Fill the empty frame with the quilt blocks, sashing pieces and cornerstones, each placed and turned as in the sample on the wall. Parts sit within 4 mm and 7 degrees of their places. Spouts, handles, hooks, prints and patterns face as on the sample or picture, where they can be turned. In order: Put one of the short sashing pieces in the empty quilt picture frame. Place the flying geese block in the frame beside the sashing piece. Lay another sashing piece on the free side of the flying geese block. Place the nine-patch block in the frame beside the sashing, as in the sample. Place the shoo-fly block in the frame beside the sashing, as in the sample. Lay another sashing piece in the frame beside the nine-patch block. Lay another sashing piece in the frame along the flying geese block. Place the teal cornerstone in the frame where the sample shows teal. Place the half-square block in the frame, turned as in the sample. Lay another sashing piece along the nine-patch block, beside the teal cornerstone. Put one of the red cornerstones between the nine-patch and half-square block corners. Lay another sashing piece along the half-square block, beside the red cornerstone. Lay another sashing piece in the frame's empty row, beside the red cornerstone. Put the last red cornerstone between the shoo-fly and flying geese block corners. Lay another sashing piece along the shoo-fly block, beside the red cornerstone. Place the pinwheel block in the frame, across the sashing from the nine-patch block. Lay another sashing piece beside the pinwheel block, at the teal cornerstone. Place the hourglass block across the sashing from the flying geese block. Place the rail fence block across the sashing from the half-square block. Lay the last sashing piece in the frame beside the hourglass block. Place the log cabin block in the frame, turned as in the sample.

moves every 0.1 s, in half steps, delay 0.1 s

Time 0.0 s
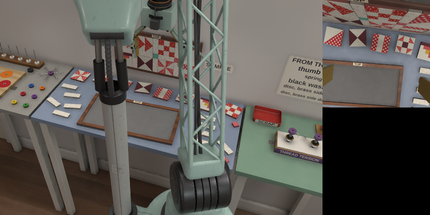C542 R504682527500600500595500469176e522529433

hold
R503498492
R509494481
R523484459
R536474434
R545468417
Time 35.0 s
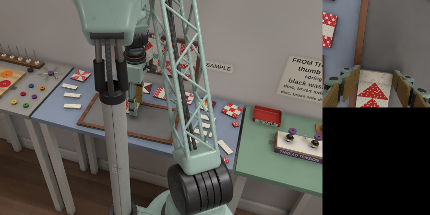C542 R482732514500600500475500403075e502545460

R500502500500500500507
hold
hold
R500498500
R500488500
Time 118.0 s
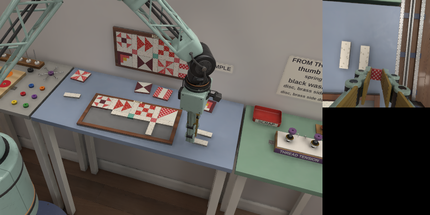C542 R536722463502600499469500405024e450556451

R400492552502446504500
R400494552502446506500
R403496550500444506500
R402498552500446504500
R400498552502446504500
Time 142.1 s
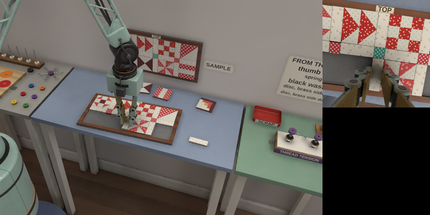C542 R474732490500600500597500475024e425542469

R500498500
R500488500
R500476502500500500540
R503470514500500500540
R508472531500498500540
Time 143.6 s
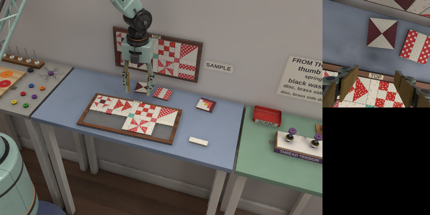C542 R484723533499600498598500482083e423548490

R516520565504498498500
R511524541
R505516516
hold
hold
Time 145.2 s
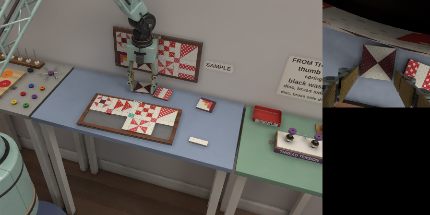C542 R487734548500600500599500484083e430557501

hold
hold
R500500500500500500488
hold
hold
hold
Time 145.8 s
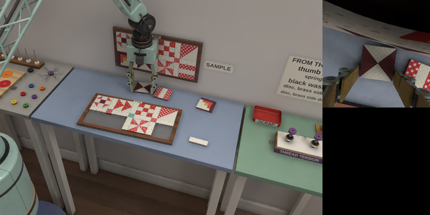C542 R487735548500600500599500484077e430558502

hold
hold
R500494500500500500495
R500482500
R497470492
R491464481
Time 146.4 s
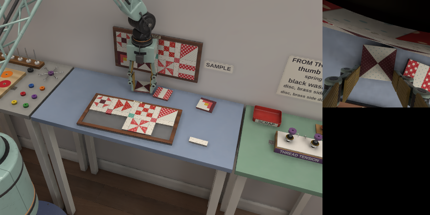C542 R487732548500600500599500484075e429557501

R481464459
R468470432500502500500
R461474413500504502500
R458478409498504502500
R458484409496504502500
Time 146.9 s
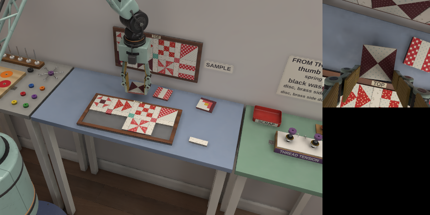C542 R480724533501600502598499482075e422547490

R458488411496504502500
R460492409496504504500
R458496409496504504500
R458500409496504502500
R458502409496504502500
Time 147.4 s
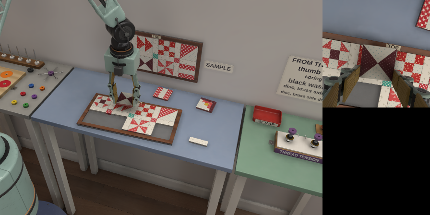C542 R469722509501600502598500478075e415539476

R460506411496504502500
R463510415496504502500
R468512432
R479516453496502502500
R488514475
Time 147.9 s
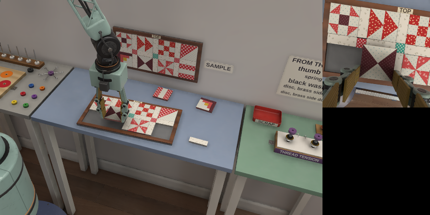C542 R460724488501600502597499475075e411534465

hold
hold
R502500500
hold
hold
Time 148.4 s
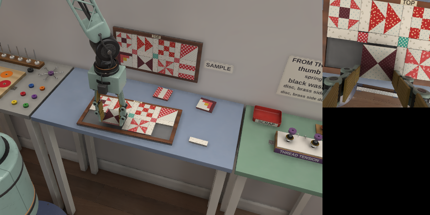C542 R459726486500600500597500475075e412535464

R502514502
R502528504
R502528504
R502514502
R504506502
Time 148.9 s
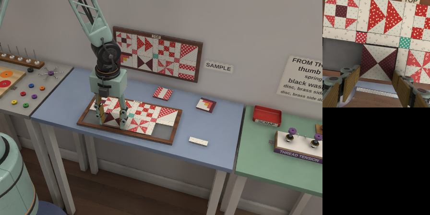C542 R459730486500600499597500475075e416537467

R506508502
R504508502
R502504502500500500510
R500502500500500500507
hold
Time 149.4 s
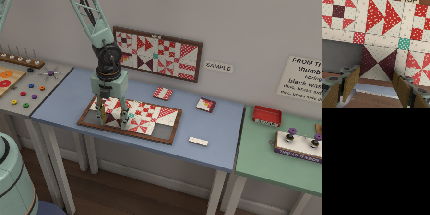C542 R460732487500600500597500475076e418538468

hold
R500496500
R500486500
R502476502500500500506
R509472511
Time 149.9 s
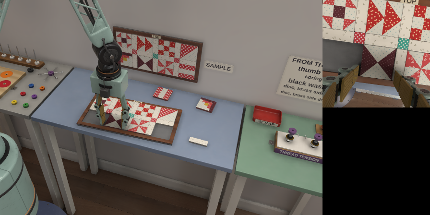C542 R460730487500600500597500475082e417538467

R523474523500502500500
R543476547500504500500
R564480566500506500500
R573486577
R573490577502504500500
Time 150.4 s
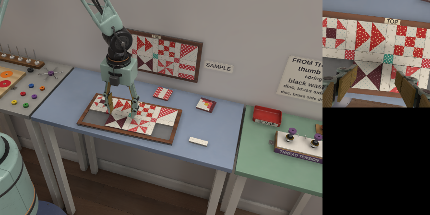C542 R470723498500600499596500472088e415537469

R573494577502506498500
R575498575502506498500
R573500577502504498500
R573504575504506498500
R573506577504506496500
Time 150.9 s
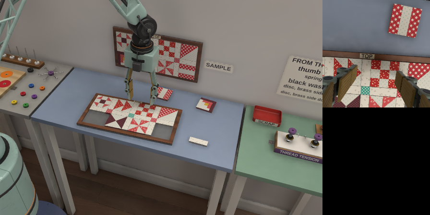C542 R490722518499600498595501468088e425545480

R573510577
R569514575502504496500
R566518566502506496500
R549522549
R530524530504502496500
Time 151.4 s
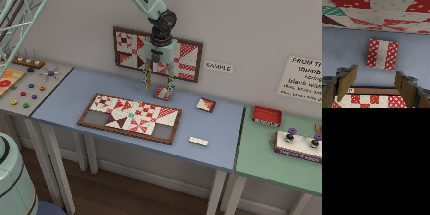C542 R508725537499600498593501463088e436557491

R513518513
hold
hold
hold
R500520500
